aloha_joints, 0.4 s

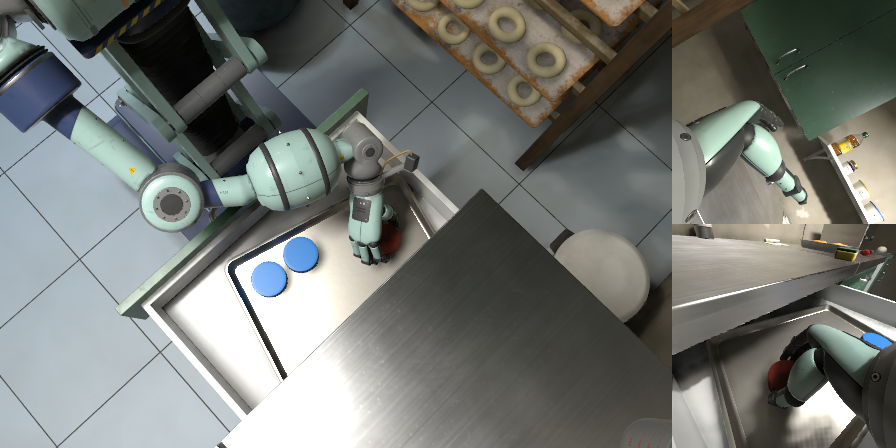R joints 59 -1 -82 70 15 -97 142, 614 46 27, 39 20 -90, 43 -90 -1, 51, tips 16 13 125, 21 79 126, 4 79 125, -12 74 121. L joints 34 33 5 146 27 -75 119, 494 236 524, 68 -72 17, -72 -69 0, 96, tips 15 12 123, 21 -106 124, 4 -106 125, -13 -107 122. Torso joints 349. Camera 696 -169 1105, -16 15 -98, 69 72 0
[0.601, 0.569, 0.091, 2.542, 0.476, -1.317, 2.078, 1.00, 0.015, 0.012, 0.123, 0.021, -0.106, 0.124, 0.004, -0.106, 0.125, -0.013, -0.107, 0.122, 1.024, -0.025, -1.424, 1.218, 0.254, -1.693, 2.473, 0.54, 0.016, 0.013, 0.125, 0.021, 0.079, 0.126, 0.004, 0.079, 0.125, -0.012, 0.074, 0.121, 0.349]

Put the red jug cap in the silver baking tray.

[0.601, 0.569, 0.089, 2.539, 0.475, -1.316, 2.078, 1.00, 0.015, 0.012, 0.123, 0.021, -0.106, 0.124, 0.004, -0.106, 0.125, -0.013, -0.107, 0.122, 1.039, -0.022, -1.452, 1.214, 0.285, -1.678, 2.494, 0.54, 0.015, 0.012, 0.125, 0.021, 0.079, 0.126, 0.004, 0.080, 0.125, -0.012, 0.075, 0.121, 0.348]
